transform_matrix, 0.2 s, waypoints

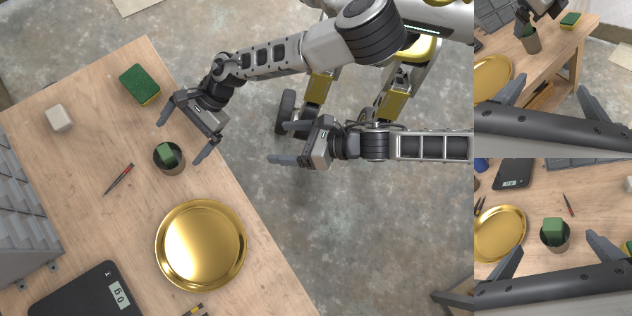R 415 -434 114, 62 -41 -67, -55 -83 1, 110. L 364 -215 109, 4 -85 -53, -92 18 -35, 89. Camera 623 -261 1016, -22 -4 -98, -23 97 1
right matrix: 0.563 -0.551 0.616 0.415 -0.367 -0.835 -0.411 -0.434 0.740 0.005 -0.672 0.114; gripper: 0.110
left matrix: -0.386 -0.922 0.039 0.364 -0.503 0.175 -0.846 -0.215 0.773 -0.346 -0.532 0.109; gripper: 0.089

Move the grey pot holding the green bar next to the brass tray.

right matrix: 0.528 -0.573 0.626 0.415 -0.370 -0.819 -0.438 -0.435 0.764 0.000 -0.645 0.110
left matrix: -0.353 -0.934 0.058 0.368 -0.492 0.132 -0.861 -0.220 0.796 -0.333 -0.506 0.105
